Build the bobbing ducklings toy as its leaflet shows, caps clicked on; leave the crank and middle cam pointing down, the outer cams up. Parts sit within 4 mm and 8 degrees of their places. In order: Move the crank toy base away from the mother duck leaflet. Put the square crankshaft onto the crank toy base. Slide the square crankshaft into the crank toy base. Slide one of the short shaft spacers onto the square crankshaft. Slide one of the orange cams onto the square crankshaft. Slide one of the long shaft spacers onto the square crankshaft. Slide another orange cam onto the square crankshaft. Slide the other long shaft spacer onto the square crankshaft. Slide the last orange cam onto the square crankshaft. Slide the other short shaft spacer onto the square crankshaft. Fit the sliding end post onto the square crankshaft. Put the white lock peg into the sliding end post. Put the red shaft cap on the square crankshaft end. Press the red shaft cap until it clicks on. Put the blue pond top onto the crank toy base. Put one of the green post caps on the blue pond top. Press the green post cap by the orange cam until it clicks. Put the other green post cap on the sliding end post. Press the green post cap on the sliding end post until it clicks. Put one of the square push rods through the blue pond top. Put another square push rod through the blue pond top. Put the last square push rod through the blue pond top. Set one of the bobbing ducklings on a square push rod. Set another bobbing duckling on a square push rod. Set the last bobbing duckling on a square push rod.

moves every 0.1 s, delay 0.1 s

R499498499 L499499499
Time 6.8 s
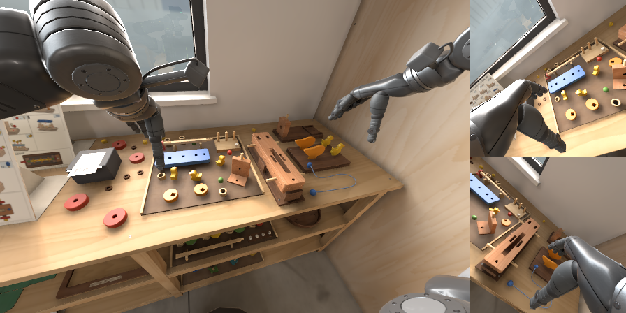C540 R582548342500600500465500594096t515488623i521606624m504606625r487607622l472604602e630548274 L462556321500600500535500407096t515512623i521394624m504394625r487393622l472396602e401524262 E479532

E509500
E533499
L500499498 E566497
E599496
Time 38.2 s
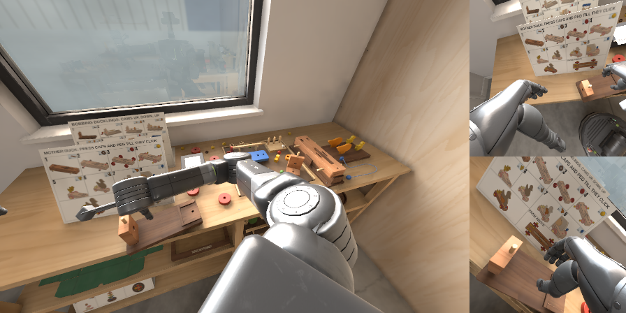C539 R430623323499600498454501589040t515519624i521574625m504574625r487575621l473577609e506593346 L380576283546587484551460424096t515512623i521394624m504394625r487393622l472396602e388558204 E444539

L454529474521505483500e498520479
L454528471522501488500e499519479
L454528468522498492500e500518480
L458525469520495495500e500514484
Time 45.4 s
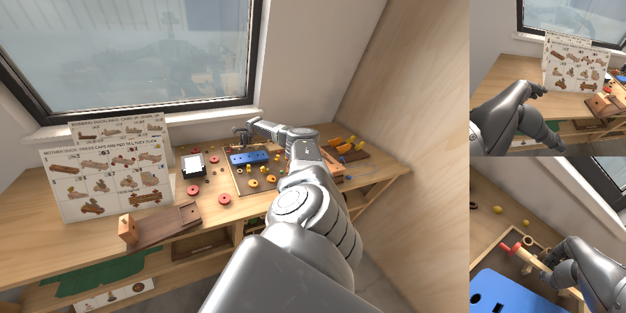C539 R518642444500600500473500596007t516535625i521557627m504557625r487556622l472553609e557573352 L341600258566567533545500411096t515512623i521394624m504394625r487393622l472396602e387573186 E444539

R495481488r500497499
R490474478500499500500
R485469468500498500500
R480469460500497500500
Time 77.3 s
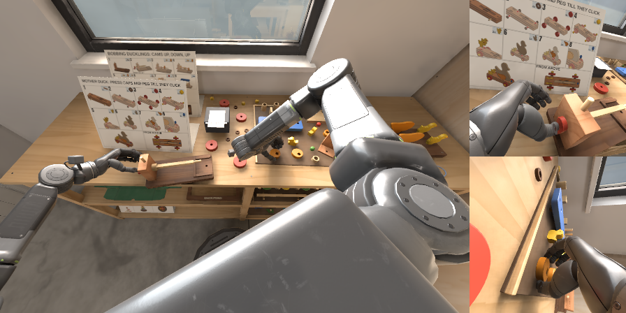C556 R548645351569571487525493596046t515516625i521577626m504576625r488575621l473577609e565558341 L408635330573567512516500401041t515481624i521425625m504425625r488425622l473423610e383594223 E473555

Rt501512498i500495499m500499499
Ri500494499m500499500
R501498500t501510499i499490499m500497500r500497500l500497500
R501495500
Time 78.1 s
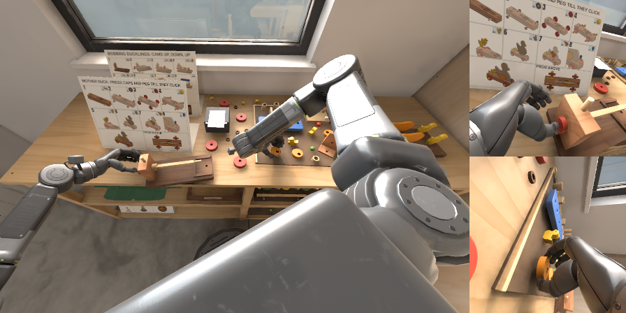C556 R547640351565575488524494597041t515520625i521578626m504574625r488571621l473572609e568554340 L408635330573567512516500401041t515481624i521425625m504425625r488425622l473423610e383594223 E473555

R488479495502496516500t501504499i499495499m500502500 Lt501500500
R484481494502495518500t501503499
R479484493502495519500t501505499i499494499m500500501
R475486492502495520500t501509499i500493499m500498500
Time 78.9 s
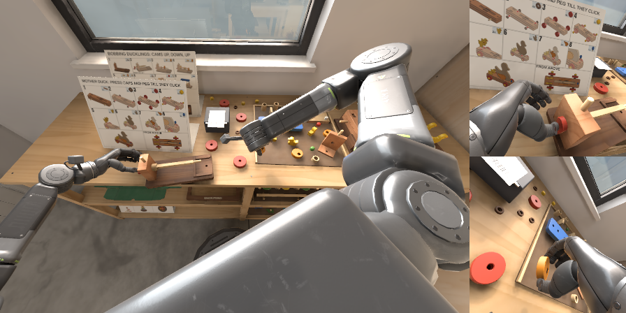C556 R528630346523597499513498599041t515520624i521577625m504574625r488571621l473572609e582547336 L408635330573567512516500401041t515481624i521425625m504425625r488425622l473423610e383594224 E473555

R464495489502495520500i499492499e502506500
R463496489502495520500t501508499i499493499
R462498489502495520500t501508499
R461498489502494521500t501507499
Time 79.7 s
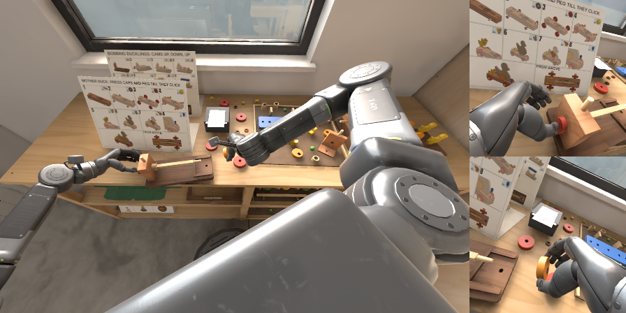C556 R495629338467594503500496600041t515519624i520577625m504574625r488571621l473572609e581556336 L408635330573567512516500401041t515481624i521425625m504425625r488425622l473423610e383594224 E473555

R471505492502495520500
R473506493502495520500t501507499i500493499 Lt501500501
R477505494502495519500
R482506495502495518500t500509499i500492500e507526491
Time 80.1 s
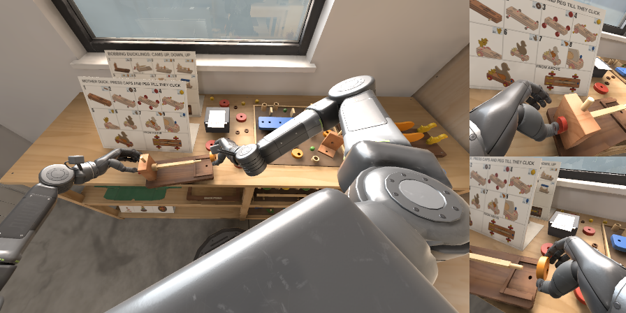C556 R480631335440580502493492599042t515519624i521577625m504574625r488571621l473572609e579567335 L408635330573567512516500401040t515481625i521425625m504425625r488425622l473423610e383594224 E473555

R488504497501497514500e509524490
R494503498501498509500e507516493
R497501499501499506500t501507499i499493499e503508496
Rt502505499i499494499m500501500 Lt501501499
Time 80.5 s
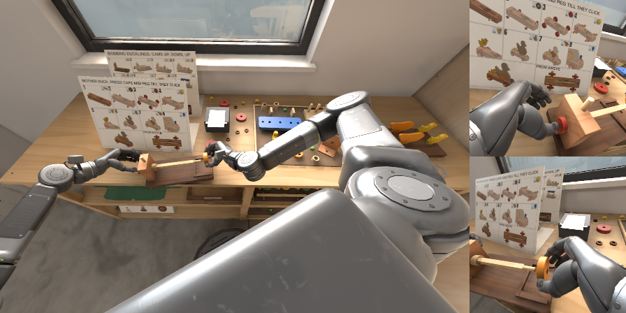C556 R476632334429570500491490599041t515519624i521577626m504574625r488571621l473572609e581573333 L408635330573567512516500401040t515480625i521425625m504425625r488425622l473423610e383594224 E473555

Rt502504499i499495499
Rt501503499
Rt501505499
Rt500509499i500493499m500499500
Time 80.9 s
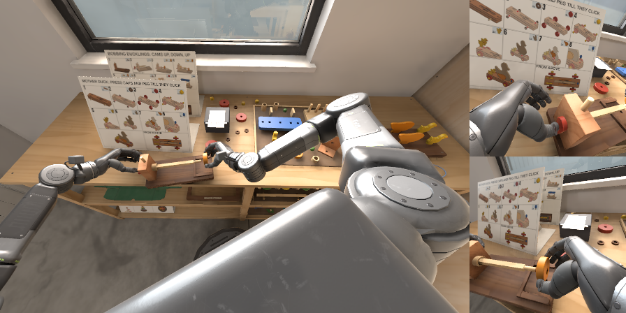C556 R476632334428569501491490599043t516518624i520577626m504575625r488571621l473572609e581574332 L408635330573567512516500401041t515481624i521425625m504425625r488425622l473423610e383594224 E473555

Rt501512499i500492499m500498500
Rt501513499
R501500500i500491499 Lt502500500
Rt501509499i500492499
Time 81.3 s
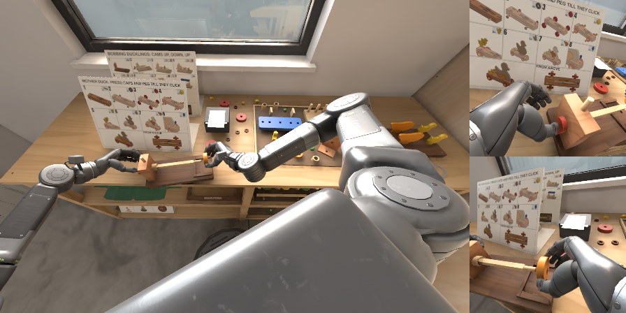C556 R476632334428569501491490599041t515520624i521577626m504574625r488571621l473572609e581574332 L408635330573567512516500401041t515481624i521425625m504425625r488425622l473423610e383594224 E473555

Rt501506499i500493499m501500500
Rt501504499i500494499m500501500
Rt501503499i499495499m500502500 Lt501499501
Rt501503499
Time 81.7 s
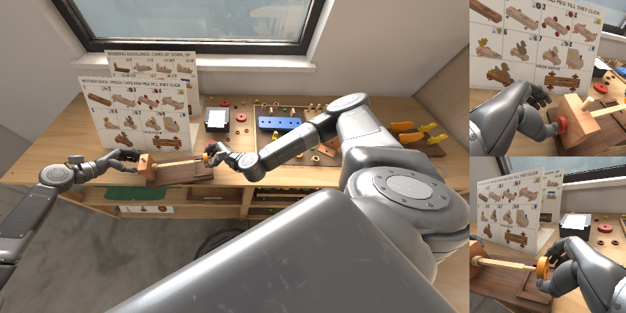C556 R476632334428569501491490599042t515519624i521577626m504574625r488571621l473572609e581574332 L408635330573567512516500401041t515481624i521425625m504425625r488425622l473423610e383594224 E473555

R499498499500500499500t501505500
R497498498500501497500t501509499i500493499m500498500
R493498497501501496500t501512498i500492499
R490499496501501496500t501512498
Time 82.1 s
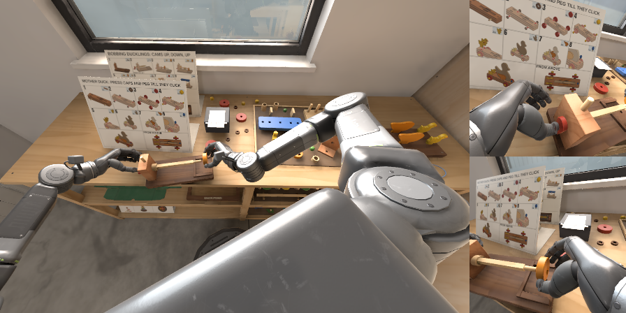C556 R475632334430571501491490599042t516518624i521577625m504575625r488571621l473572609e580574333 L408635330573567512516500401040t515481625i521425625m504425625r488425622l473423610e383594224 E473555

R486499496t500511498r500499500
R484498496500500499500t500509499i500493500
R484499497t500507499i500493499e481502505
R485499497t501506499i500493499e481501505 Lt501500499
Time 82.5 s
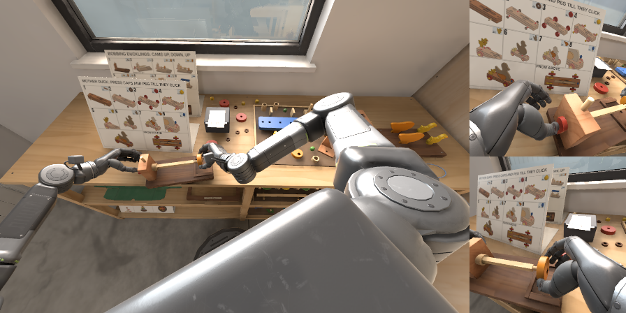C556 R469632332432574502492489599041t515520624i521578626m504574625r488570621l473572609e573575335 L408635330573567512516500401040t515481625i521425625m504425625r488425622l473423610e383594224 E473555

R486499497t501505499i500494499m500501500
R487499497t501504500
R484498496 L501498499500499500500
R480499496499500500500t502506500
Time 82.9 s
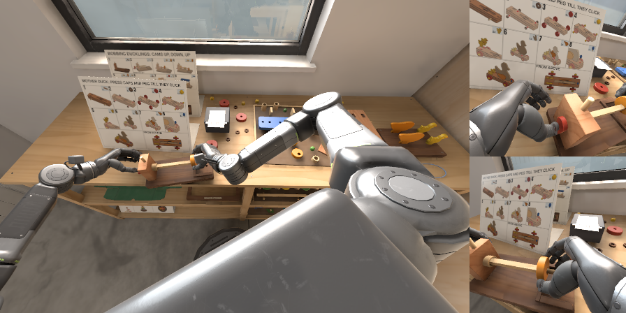C556 R463632331432573502491490599042t515518624i521577625m504575625r488570621l473572609e566576337 L408635330573567512516500401041t515481624i521425625m504425625r488425622l473423610e383594224 E473555

R474498495t502507499i499494499m500499500e472504503
R471498494e468503502
R469499494t501506499i499495500e466504501 L501499500
R468499494t501505499e466505499
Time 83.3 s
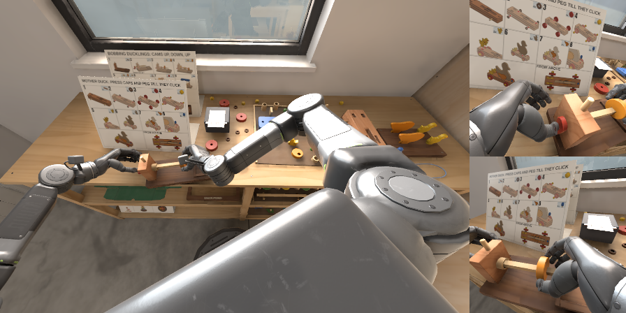C556 R452632330432574501491491599042t516519625i521577625m504574625r488570621l473572609e556578337 L408635330573567512517500401040t515481624i521425625m504425625r488425622l473423610e383594223 E473555

R468499494e466505497 Lt501500501
R467498494500500500500t500505499
R470499494i500495499
R474499494t500504500m500501500
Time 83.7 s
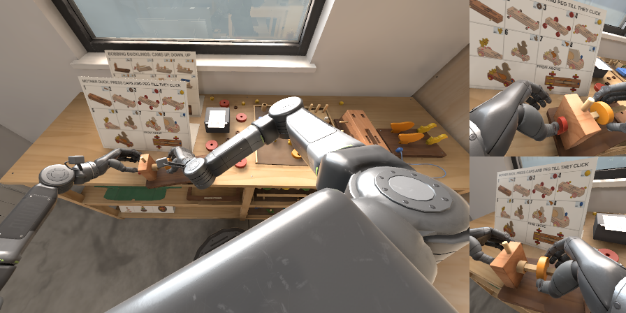C556 R438632327432574501491491599042t516519624i521577626m504574625r488570621l473572609e542580336 L408635330573567512517500401040t515481625i521425625m504425625r488425622l473423610e383594223 E473555

R482498496e480501497
R489498497t501505500i500494500m501500500
R496498499t501507499i500493499m500499500
Lt500501500
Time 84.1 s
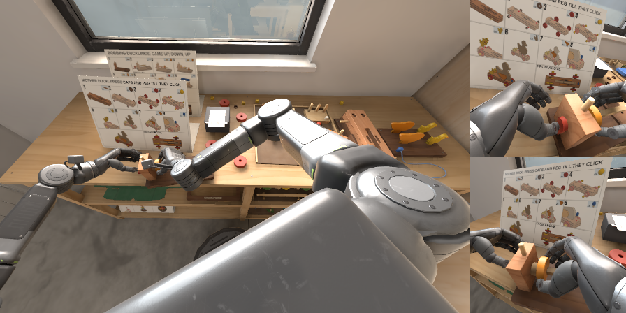C556 R431632326433574501491491599042t515519625i521578626m504575625r488570621l473572609e534581335 L408635330573567512517500401040t515480625i521425625m504425625r488425622l473423610e383594223 E473555

Rt501506499i500494499
Rt501505499i500495499
R501499499t501504500
hold
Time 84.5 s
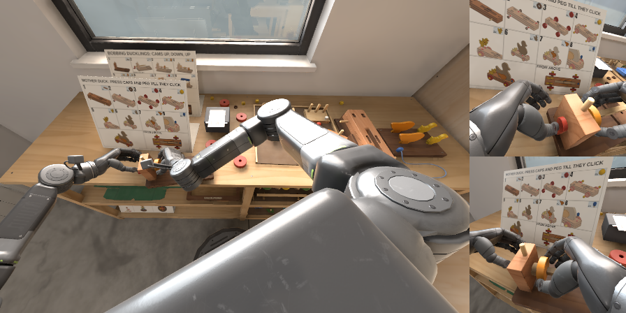C556 R431632326432574501491491599042t515519624i521577625m504574625r488570621l473572609e534581335 L408635330573567512517500401041t515481625i521425625m504425625r488425622l473423610e383594223 E473555

Rt500502500i500498500 Lt501500499
Rt500500499i500500501
R502498500t500499500i500501500m500501500r500501500l500501500
R503498500t500498500i500501500m500502500r500502500l500502500
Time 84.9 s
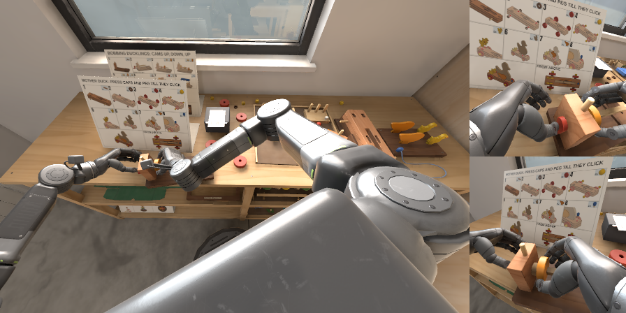C556 R431632326432574501491491599043t515518624i521579626m504574625r488570621l473572609e533581335 L408635330573567512517500401041t515481624i521425625m504425625r488425622l473423610e383594223 E473555

R503497500t500498500i500502499m500503500r500503500l500503500
Rt500497500i500503500m500504500r500504500l500504500
R504496500t500492500i500507500m500509500r500512500l501510500 Lt500500501
R508492500t500493500i500505500r500512500l500512500
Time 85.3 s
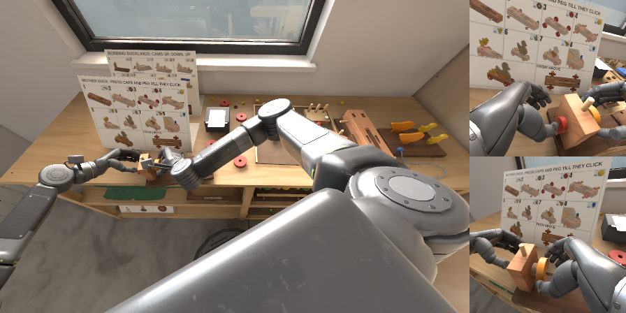C556 R432631326432574501491491599049t515515624i521581625m504578625r488573621l473576609e534581335 L408635330573567512517500401041t515481624i521425625m504425625r488425622l473423610e383594223 E473555

R513487501500500498500t500503500i500495500m500497500r500502500l500501500
R520482503501500495500i500495500m500495500l499497500e511482508
R526479508502500490500i500495500l500497500e514474511
R532478513503500486500t500502500l500498499e516468512 Lt501500500
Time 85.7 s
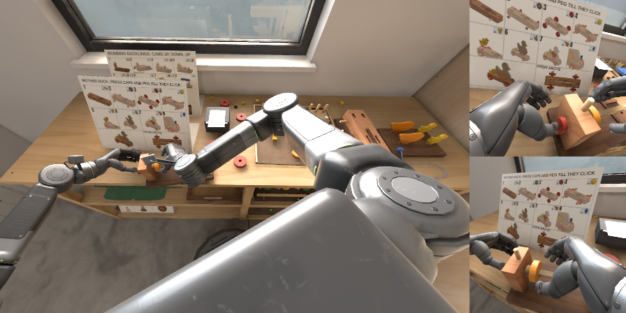C556 R438626327436577502491490599048t515516625i521580626m504578625r488578621l472580610e538577337 L408635330573567512517500401041t515481625i521425625m504425625r488425622l473423610e383594223 E473555

R536480519504499483500t500505500i500497500m500499500e519467511
R539481525504499481500t500501500m500498500l500500499e521464509
R541484529504499480500t500503500l499500500e525466507
R543486532504499480500t500498500l500500501e526468504
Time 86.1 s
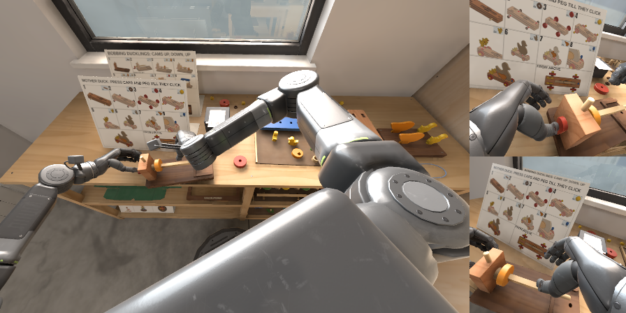C556 R453619336456590506488487598043t515519625i521577626m504577625r488577621l473579609e545564341 L408635330573567512517500401041t515481625i521425625m504425625r488425622l473423610e383594223 E473555

R544490535504499480500e528472502
R543492537504500481500e526477500
R541494538504500483500e526479499
R542496539504500483500e523483497
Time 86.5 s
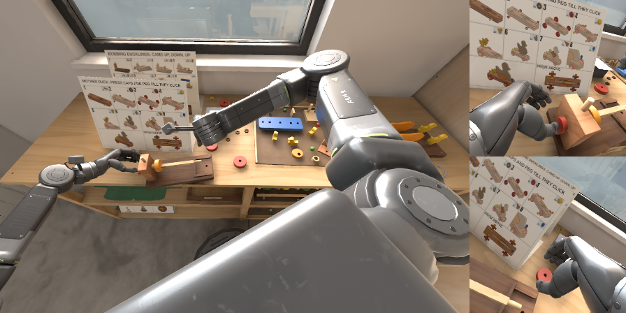C556 R471616350482598511483486598044t515517625i521577626m504576625r488577621l472579610e556553342 L408635330573567512517500401041t515481625i521425625m504425625r488425622l473423610e383594223 E473555

R541497540504499483500l500500499e521486496
R540499539504499484500e519488496
R540502540504500484500e516491497
R539502540504500484500e514493497 Le498499500
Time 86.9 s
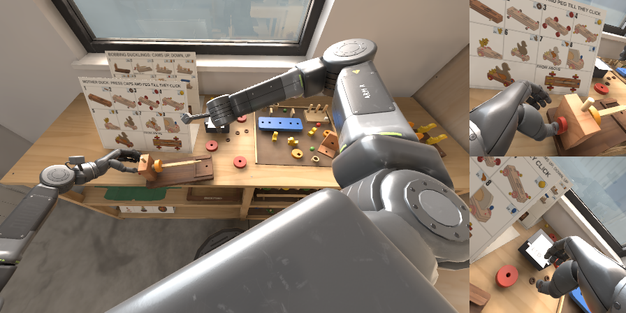C556 R488616367504599516478485597044t515517625i521577626m504576625r488577621l472579609e566547341 L408635330573567512517500401041t515481625i521425625m504425625r488425622l473423610e383594223 E473555

R538503541503500484500e512495497
R539503541504499484500e509496497
R539507541504500483500e504499499
R538506541504499483500e500500500
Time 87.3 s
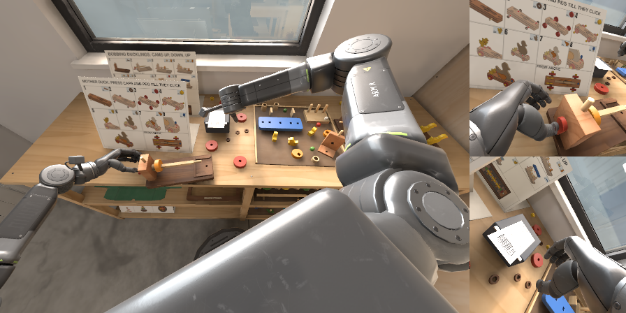C556 R506618386529593521474486596044t515517625i521577626m504576625r488577621l472579609e571545340 L408635330573567512517500401041t514481624i521425625m504425625r488425622l473423610e382594223 E473555

R537509541504499483500e497502501
R537509542505499483500 Lt502501499
R537512541504500483500
R536513540504500483500e494517502
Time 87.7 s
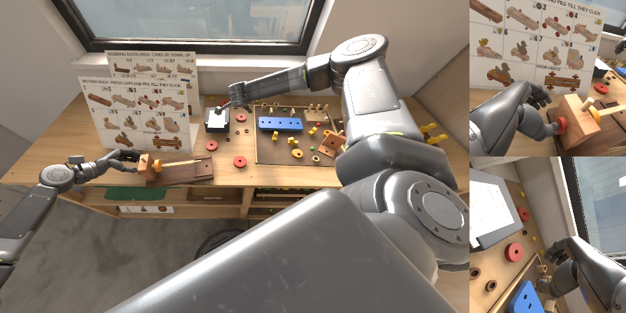C556 R522622404551582526470488595044t515517625i521577626m504576625r488577621l472579609e569546340 L408635330573567512517500401041t515481624i521425625m504425625r488425622l473423610e382594223 E473555

R536515539504499486500 Lt502500500
R535518538503499489500
R533519536502500493500 Lt502500501
R527519530502500497500
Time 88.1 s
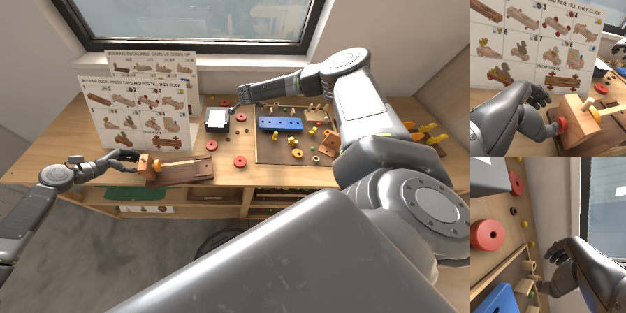C556 R537628420564572529468490594044t515517625i521577626m504576625r488577621l472579609e567553340 L408635330573567512517500401041t515481624i521425625m504425625r488425622l473423610e382593223 E473555

R521515522
R513511512 Lt502499501
R507506506
hold
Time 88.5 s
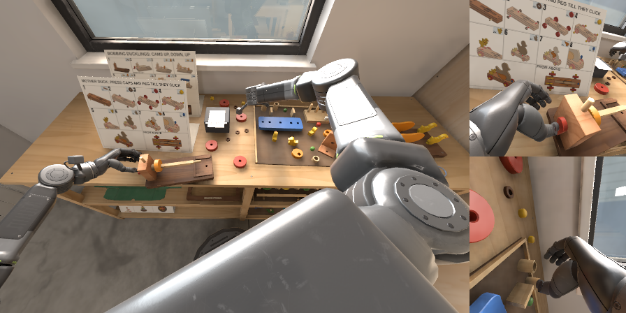C556 R543633426564571529468490594044t515517625i521577626m504576625r488577621l472579609e566557340 L408635330573567512517500401041t515481625i521425625m504425625r488425622l473423610e382593223 E473555

hold
Lt502500500
hold
R500500499
R500504499
R500508499500499500500 Lt502500499
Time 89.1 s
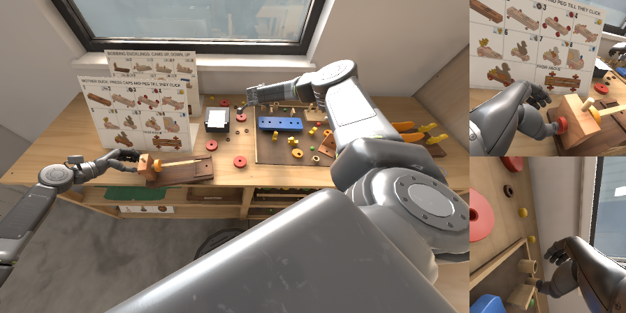C556 R544634427564571530468489594044t515517625i521577626m504576625r488577621l472579609e566559340 L408635330573567512517500401041t515481625i521425625m504425625r488425622l473423610e382593223 E473555

R500513500
R500515500
R500514499
R501508499500500500500t500503500i500497500m500497500r500497500l500496500
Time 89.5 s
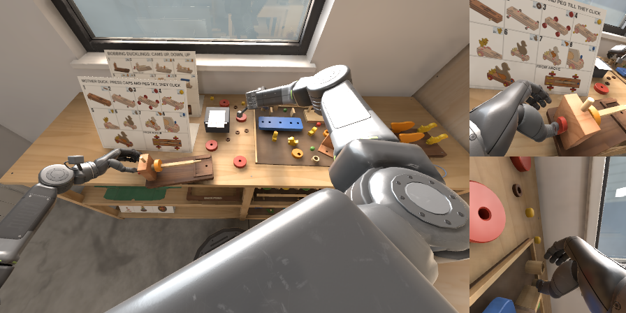C556 R543640427564571530467490594044t515517625i521577626m504576625r488577621l472579609e563562340 L408635330573567512517500401041t515481624i521425625m504425625r488425622l473423610e382593223 E473555

R500505499t500509500i500491500m500492500r500492500l500490500
R500502500t500503500i500497500m500498500r500493500l500494500
R500501499t500506499i500497499m500499499r500493500l500495500 Lt502499501
Rt500501500i500497500m500498500r500499500l500498500
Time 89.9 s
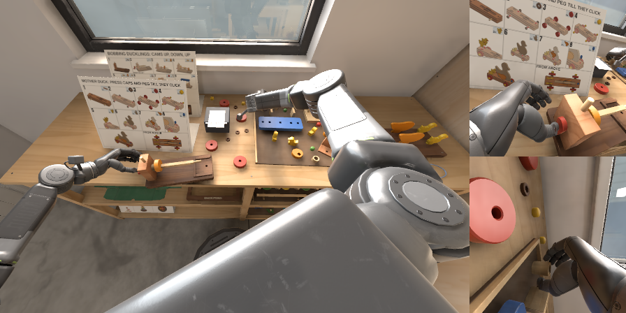C556 R543642427564571530467490594033t515523625i521571626m504571625r488571622l472571609e563564340 L408635330573567512517500401041t515481624i521425625m504425625r488425622l473423610e382593223 E473555

Rt500504500i500495500m500495500r500496500l500496500
Rt500503500
Rt500504500i500496500m500495500
Rt500504500m500499500
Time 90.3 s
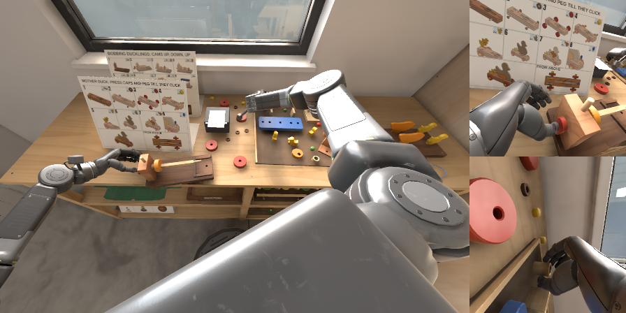C556 R543642427564571530467490594026t515526624i521567625m504568625r488566622l472568609e563564340 L408635330573567512517500401040t515481625i521425625m504425625r488425622l473423610e382593223 E473555

Rt500508498i500496499m500499499r500496500l500496500
Rt501511497i499494498m500498499
hold
R501498499t501510497i499492498m500496499r500497500l500498500
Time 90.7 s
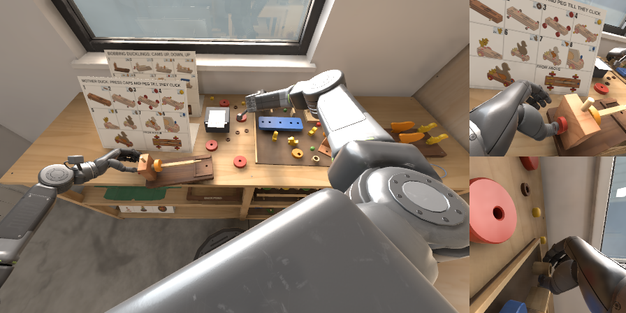C556 R543642427564571530467490594023t515529624i521566625m504567625r488563622l472564609e563564340 L408635330573567512517500401040t515481625i521425625m504425625r488425622l473423610e382593223 E473555

R501495499t501509498i500492498
R500489499500500501500
R499482497499501503500t501510498
R497476493497502506500 Lt502500499
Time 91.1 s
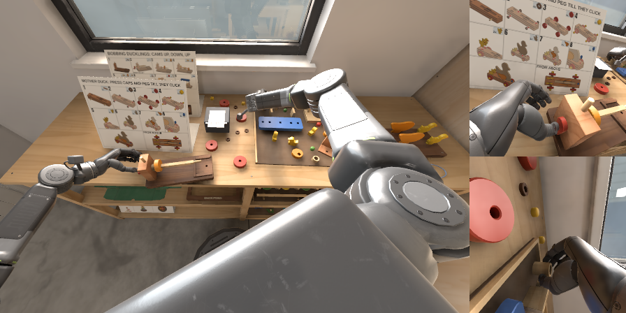C556 R543640427564571530467490594023t515528624i521566625m503566625r488560622l472563609e564563340 L408635330573567512517500401041t515481625i521425625m504425625r488425622l473423610e382593223 E473555

R495471489494504510500
R490470483493505514500
R487471477492505516500 Lt502499500
R484475471491506517500
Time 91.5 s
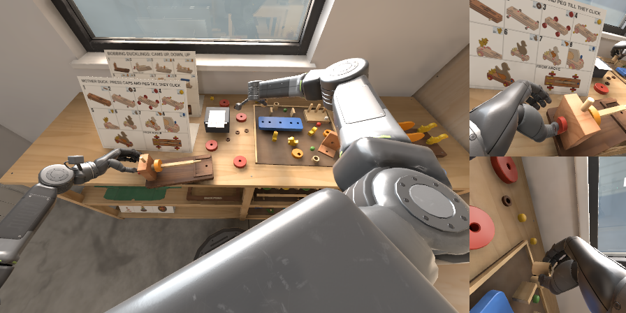C556 R540630423555581522473492596023t515528624i521566625m503566625r488560622l472563609e571555339 L408635330573567512516500401041t515481624i521425625m504425625r488425622l473423610e382593223 E473555

R482478467491506517500t500509498i500494499
R479484462491506517500
R477487459491506517500t500508498
R475491456491506517500m501498499
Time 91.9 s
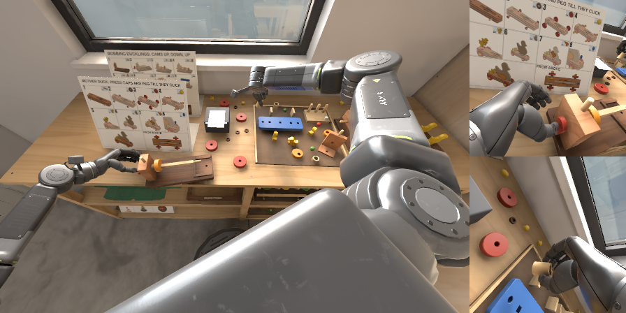C556 R532622409535593509482498598023t515528624i521566626m503566625r488560622l472563609e580550336 L408635330573567512517500401041t515481624i521425625m504425625r488425622l473423610e382593223 E473555

R474494455491506516500t501507498e511496495
R473498453491506516500i499495499m500498500e508498496 Lt503499501
R472500453491506516500t501506499m500498500e508501496
R472503453491505516500t501508499e508504496
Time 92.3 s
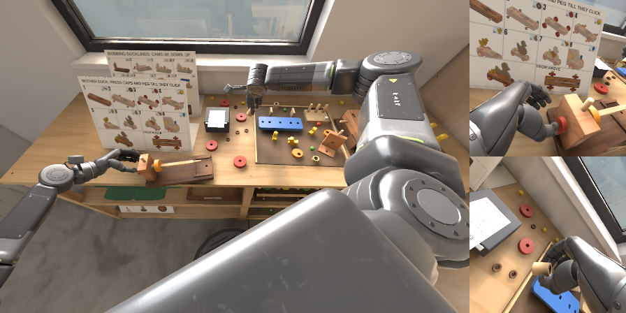C556 R519620388510599493490508599023t515528624i521566626m504567625r488560622l472563609e587550334 L408635330573567512516500401041t515481624i521425625m504425625r488425622l473423610e382594223 E473555

R472505453491505516500t501508498i500494498
R472505454492505516500t501507498i500495498
R472508454492505515500t500505499i500496499
R471509455491505516500 Lt502500500
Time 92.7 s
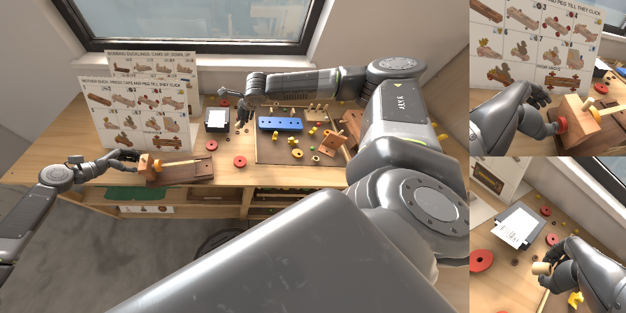C556 R508622371490598483494516599023t515528624i521566625m504566625r488560622l472563609e589552333 L408635330573567512516500401040t515480625i521425625m504425625r488425622l473423610e382593223 E473555

R471511455491506517500t501508498i500494499e499510500
R472512458491506517500t501509498
R472513460491505517500m500497499r500499500l500499500
R474513464491505517500t501507498
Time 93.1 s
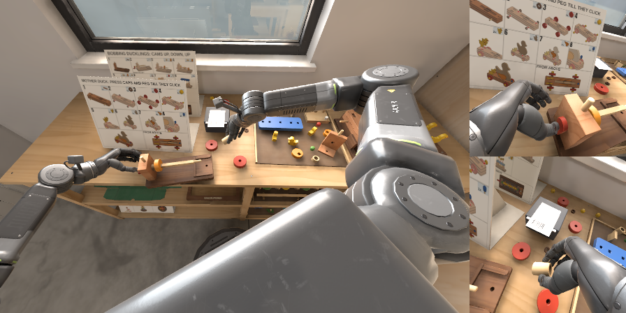C556 R495626353466590474497527596023t515528624i521566626m504566625r488560622l472563609e589556332 L408635330573567512517500401040t515481625i521425625m504425625r488425622l473423610e382593223 E473555

R476514467491506517500t501507499i499495499
R478514472492506516500t500506499 Lt501500499
R481512478493505515500m500498500
R486509484494504512500t500506499
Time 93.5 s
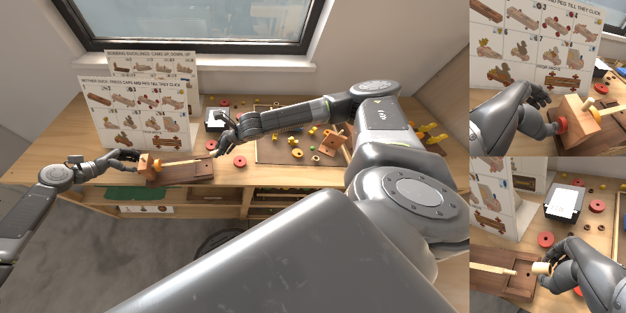C556 R483632339442575467497539592023t515527625i521565626m504566625r488559621l472562609e587567331 L408635330573567512517500401040t515481624i521425625m504425625r488425622l473423610e382593223 E473555

R492506491496503508500t500505499i500496499m500499500
R496503496498501504500t501504499i500497499
R499501498t501503499
R500499499500500501500
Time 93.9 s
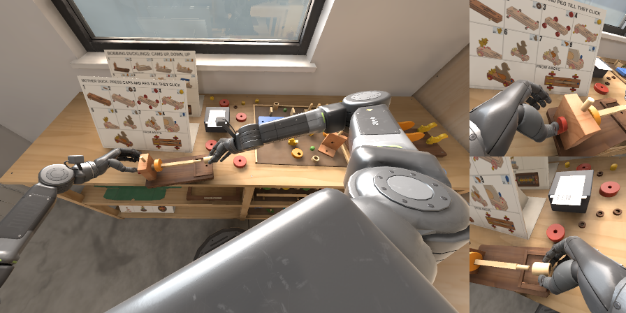C556 R479634335434567465496543590024t515527625i521565626m504566626r488559621l472562609e587570331 L408635330573567512517500401041t515481624i521425625m504425625r488425622l473423610e382593223 E473555

Lt501500501
Rt500505499
Rt500508499i500496499
R500499499500501501500
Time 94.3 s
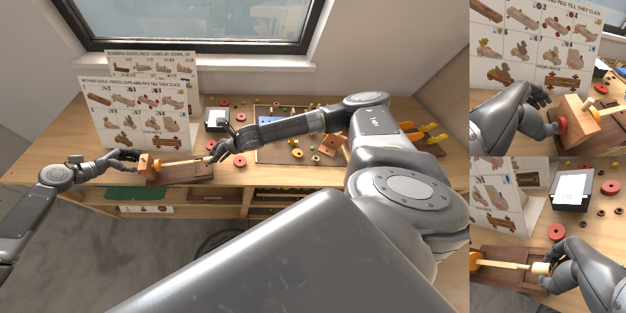C556 R479634335434566465495543590024t515527624i521565626m504566626r488559621l472562609e588570330 L408635330573567512517500401040t515481625i521425625m504425625r488425622l473423610e382593223 E473555

R499499499500501502500m500498499
R496499498500501504500t501506499e498501500
R492499498499501504500t501504499m500498499
R488498498i500497499m500499500
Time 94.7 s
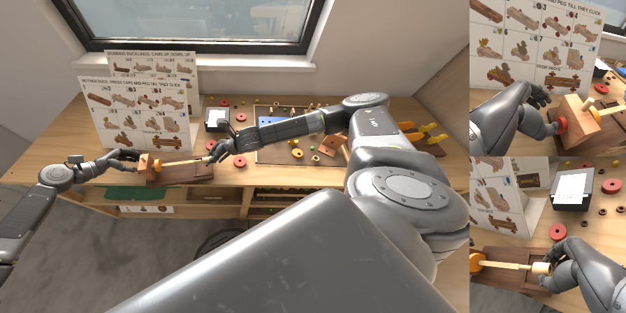C556 R477634335430563466495544590023t515527625i521566626m504566625r488559621l472562609e587571331 L408635330573567512517500401040t515480625i521425625m504425625r488425622l473423610e382593224 E473555

R485499497500500501500t500503499
R484499497
R485499497
R487499497t500505499
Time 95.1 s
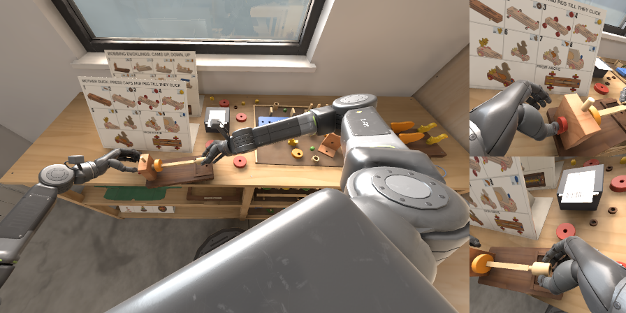C556 R471634334430562465494544590024t515527625i521565625m504566626r488559621l472562609e583573332 L408635330573567512517500401040t515480625i521425625m504425625r488425622l473423610e382593224 E473555

R487499497t500507499i499496500
R485499497
R481498496m500498499
R476498495t501505499i500496499
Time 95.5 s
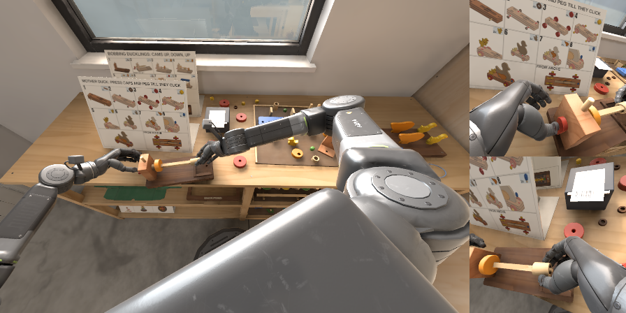C556 R465634333430562465494544590023t515527625i521566626m504566626r488559621l472562609e577575334 L408635330573567512517500401040t515481625i521425625m504425625r488425622l473423610e382593224 E473555

R473499495t501504499m500499499e471504507 Lt500501499
R471499494t501503499i500497499
R470499495
R469499494t500503499i500498499
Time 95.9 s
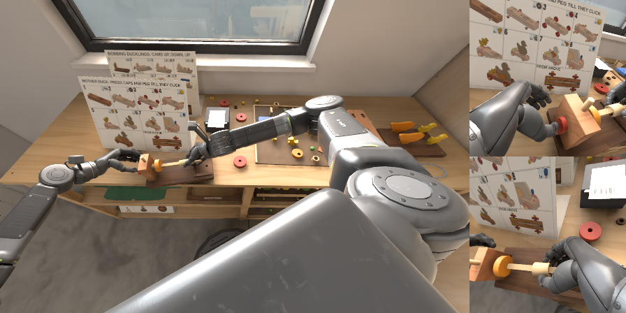C556 R452634331430562465494544590024t515527624i521566626m504566625r488559621l472562609e563578336 L408635330573567512517500401041t515481624i521425625m504425625r488425622l473423610e383593223 E473555

R469499494
R473499494t500505499i500497499 Lt500499501
R478498495t501508499i500495499m500498500e475500501
R485498497t501510498i500494499e482498501
